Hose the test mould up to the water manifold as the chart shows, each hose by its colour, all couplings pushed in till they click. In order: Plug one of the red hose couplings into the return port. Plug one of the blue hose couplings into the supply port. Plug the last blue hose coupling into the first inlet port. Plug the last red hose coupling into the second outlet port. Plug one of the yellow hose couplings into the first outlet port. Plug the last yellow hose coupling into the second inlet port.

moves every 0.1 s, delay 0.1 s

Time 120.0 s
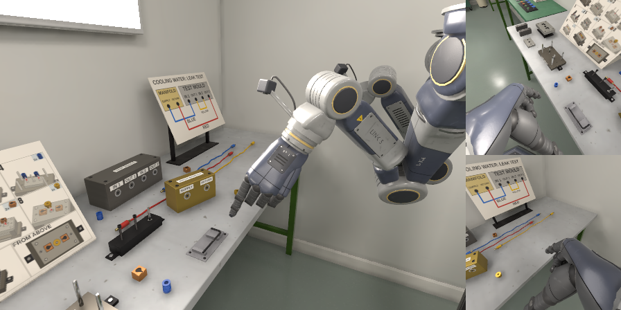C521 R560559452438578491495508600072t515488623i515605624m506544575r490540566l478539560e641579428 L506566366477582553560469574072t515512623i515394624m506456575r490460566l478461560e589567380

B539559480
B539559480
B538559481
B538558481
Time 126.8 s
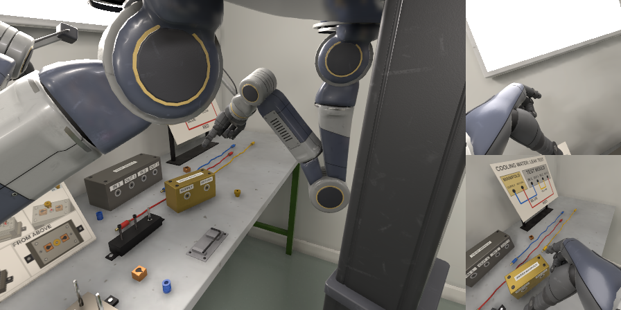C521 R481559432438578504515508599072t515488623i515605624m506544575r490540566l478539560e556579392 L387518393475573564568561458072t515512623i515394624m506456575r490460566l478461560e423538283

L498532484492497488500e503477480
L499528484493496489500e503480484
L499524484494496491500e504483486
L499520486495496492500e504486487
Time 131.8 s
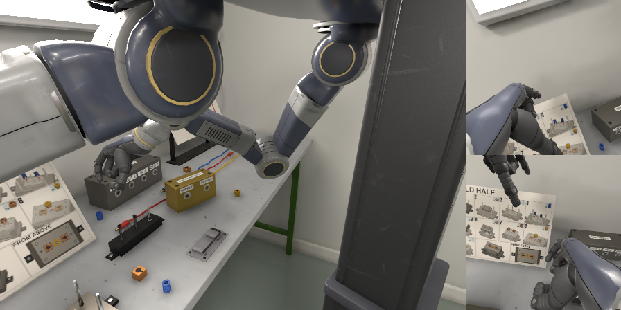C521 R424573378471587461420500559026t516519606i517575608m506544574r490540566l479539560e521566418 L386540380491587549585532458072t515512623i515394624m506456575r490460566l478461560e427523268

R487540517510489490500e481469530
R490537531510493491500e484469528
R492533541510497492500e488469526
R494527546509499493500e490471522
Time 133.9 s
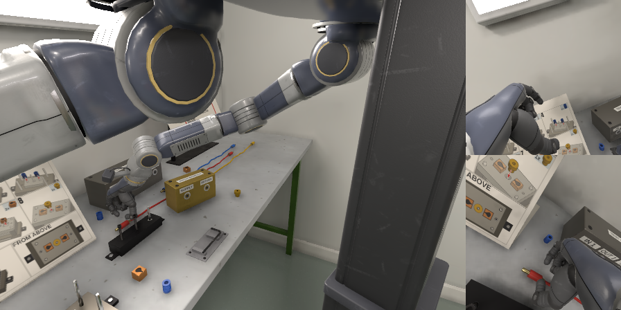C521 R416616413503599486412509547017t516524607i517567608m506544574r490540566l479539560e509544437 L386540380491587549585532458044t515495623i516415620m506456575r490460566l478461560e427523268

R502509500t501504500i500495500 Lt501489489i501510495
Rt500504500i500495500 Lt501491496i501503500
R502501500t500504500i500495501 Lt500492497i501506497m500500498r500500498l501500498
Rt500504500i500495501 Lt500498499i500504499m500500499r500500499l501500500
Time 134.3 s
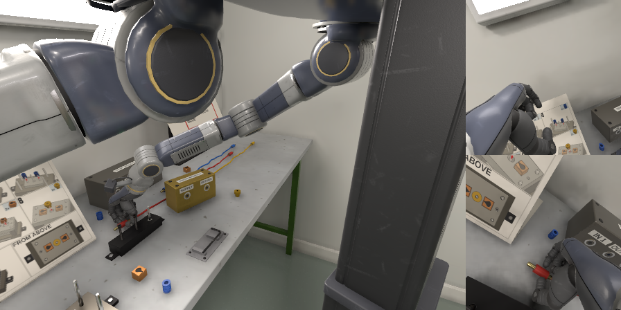C521 R416621413503599487412509547011t517527607i518562607m506544574r490540566l479539560e509545436 L386540380491587549585532458025t516482607i516427608m506456575r490460566l478461560e427523268

Rt500504500i500495501 Lt500499499i500504500r501500500
Rt500500499i500499499 Lm500500501r500500501
Rt501510495i502490494m500500498r500500498l500500498 Lt500498500i500501500
Rt503520488i504482487m500500497r500500497 Lt501489497i502511496m500500498r500500498l500500498
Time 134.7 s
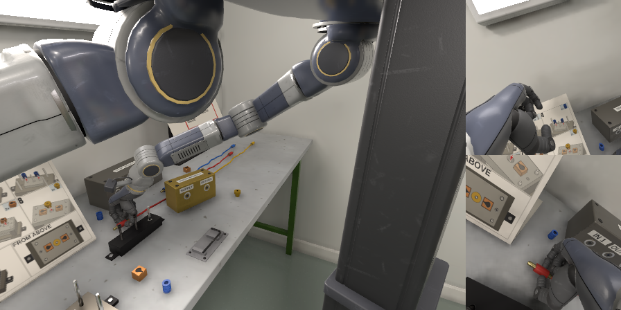C521 R416621413502599487412508547006t517530607i518558608m506544574r490540566l479539560e509545436 L386540380491587549585532458018t517477606i517431608m506456574r490460566l479461560e427523268

Rt504525485i505478484m500500497r500500497l501500497 Lt500498500i500500501m500500501r499500500l500500499
Ri505479485m500500497r500500497 Li499497501m500500501r500500501
Rt503524485i505477484m500500497r500500497l501501497 Lt500504502i499494502r500500501l500500501
Rm500500497r500500497
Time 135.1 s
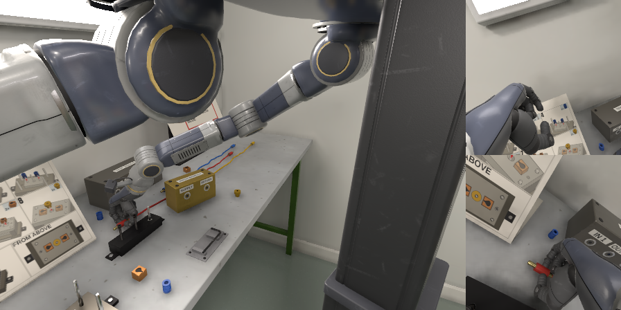C521 R416621413503599487412509547002t518533605i519557606m506544571r490540563l479539557e509545436 L386540380491587549585532458011t517472605i518435607m506456574r490460565l479461559e427523268

Rm500500497r500500497l500500498
R501500500m500500497r500501497l500500498
hold
Rm500500497r500501498l500501498
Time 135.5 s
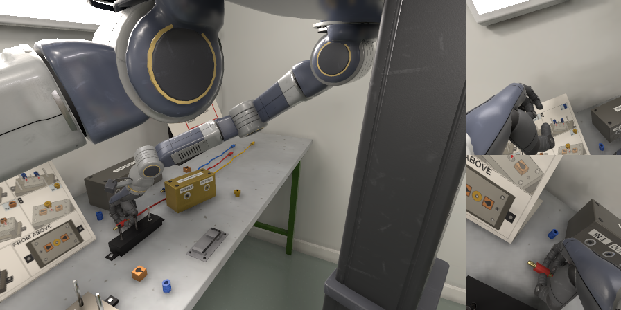C521 R416621413503599487412509547002t518534606i519557607m506544567r490540559l479540554e509545436 L386540380491587549585533458016t517475607i517431608m506456574r490460566l479461560e427523268

hold
hold
Rm500501498r500501499l500501499
R501494500
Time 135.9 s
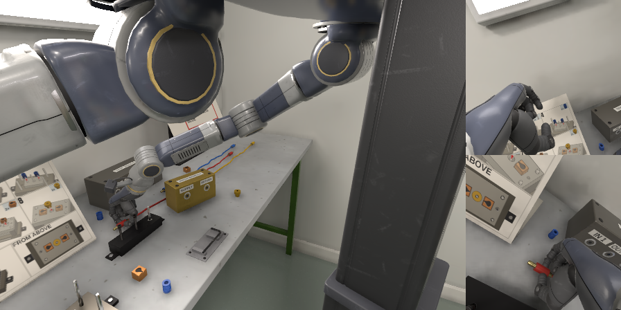C521 R416621413503599487412509547002t518534606i519558607m506544564r490541557l478541552e509545436 L386540380491587549585532458016t517475607i517431608m506456574r490460566l479461560e427523268

R502483500500500500500
R503470502501501502500i506475482r499501499
R507461504502502503500
R511454507503504504500e510488519
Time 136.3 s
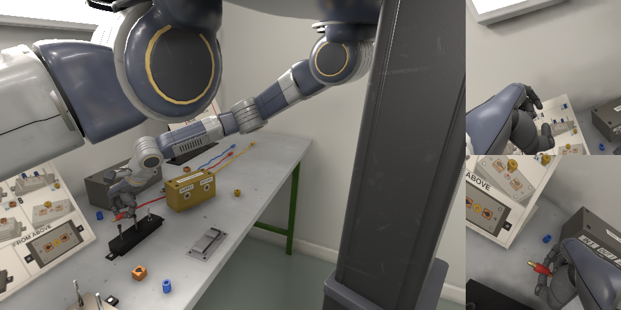C521 R417612413501599488412507548002t517534606i518558607m506545562r490542556l478542551e510544438 L386540380491587549585532458016t517475607i517431608m506456574r490460566l479461560e427523268

R514450508504505506500e512486521
R515449509504505507500e513487519
R515449510504505507500e513487517
R515449510504505507500e511486515
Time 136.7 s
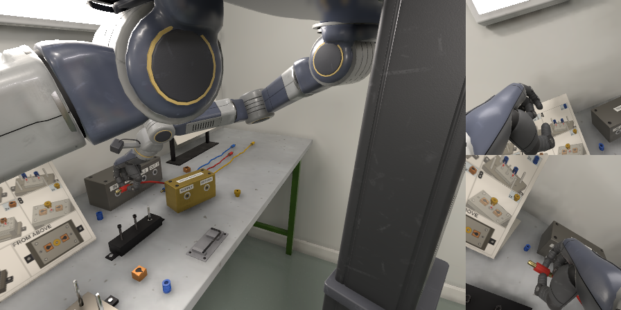C521 R422591417490599494416495554002t517534606i518558607m506545562r490542556l478542551e516538447 L386540380491587549585532458016t517475607i517431608m506456574r490460566l479461560e427523268

R515449509503506507500e510486514
R516448509503506507500e509485513
R516448510504505508500e508485511
R515449510504505508500e507485510
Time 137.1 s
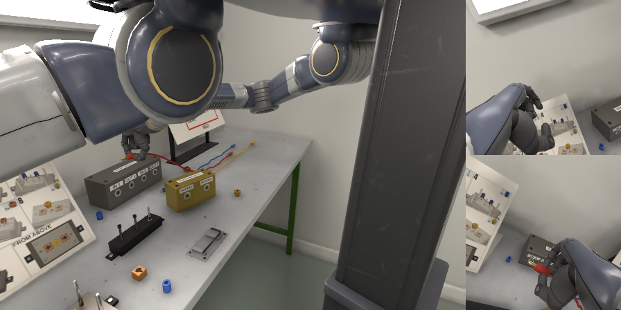C521 R428568422479598501422483561002t517534606i518558607m506545562r490542556l478542551e521532453 L386540380491587549585532458016t517475607i517431608m506456574r490460566l479461560e427523268

R515449509503506508500e505483509
R517449510503507508500e505483509
R521451513502508508500e508485509
R527457516500510508500e513489509
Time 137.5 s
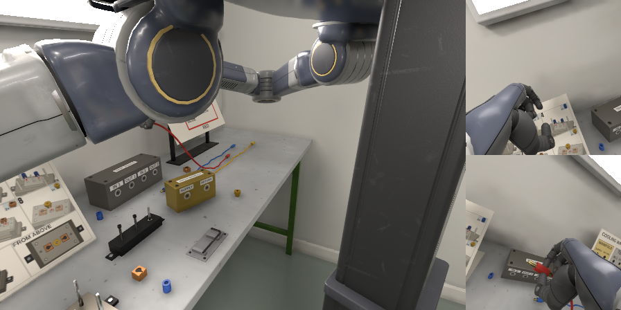C521 R434546427467594508432470567002t517534606i518558607m506545562r490542556l478542551e524525458 L386540380491587549585532458016t517475607i517431608m506456574r490460566l479461560e427523268

R534464519499513507500e516492509
R539474521497515506500e519497508 L507501505500501501500
R542485522495516505500e523504507 L514506512500505503500
R543495523493517504500e526509505 L521510519499509505500
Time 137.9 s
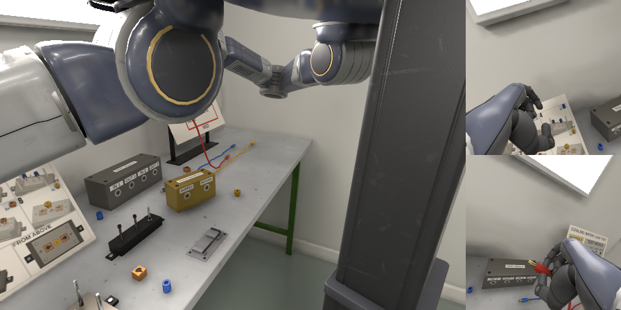C521 R449531435459590513450466580002t517534606i518558608m506545562r490542556l478542551e532522461 L387540382491587549584533456016t517475607i517431608m506456574r490460566l479461560e427524269

R543502523492517503500e528513503 L526514525498512507500
R543506523492517502500e530515501 L530516529499514508500
R543508523492517502500e532513500 L533517531499516509500
R543508522492517502500e538501503 L535517532499516509500
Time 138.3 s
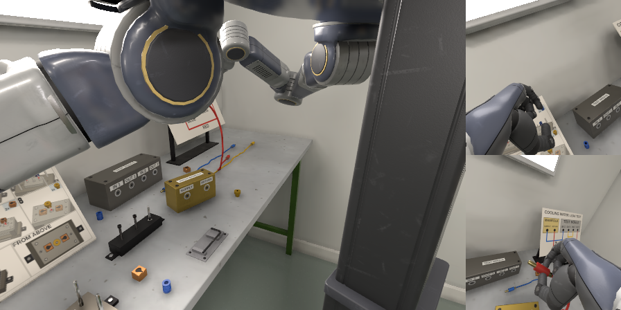C521 R467532445457590513474474593002t517534606i518558608m506545562r490542556l478542551e544527463 L399547393491587549570541441016t517475607i517431608m506456574r490460566l479461560e424528274

R543508521492517502500e544487505 L535518532499516509500
R543508522493517502500e549480503 L534518532499516510500
R543508522492517502500e552478499 L534518532499516510500
R542507521492516502500e553476494 L534518532499516509500
